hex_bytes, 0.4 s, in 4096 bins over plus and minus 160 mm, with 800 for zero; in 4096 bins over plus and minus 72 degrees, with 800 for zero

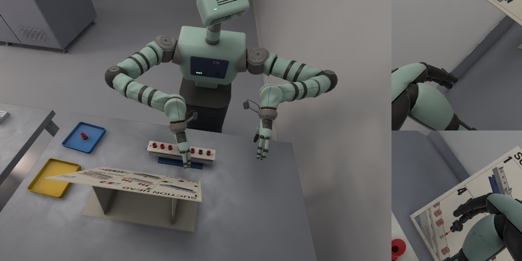R -6 642 329, 4 98 -20, 22 -20 -95, 62, tips 3 6 104, 20 80 105, 5 80 105. L 268 581 345, -6 93 -36, 11 37 92, 81, tips 13 10 103, 20 -89 104, 5 -89 105. Base. Camera 1611, 5 81 58, 100 -6 0

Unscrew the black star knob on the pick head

8F676F7D68008008002498437C58008008008008008008007F780E7F28008008000008008008008008008008008008007FE804801
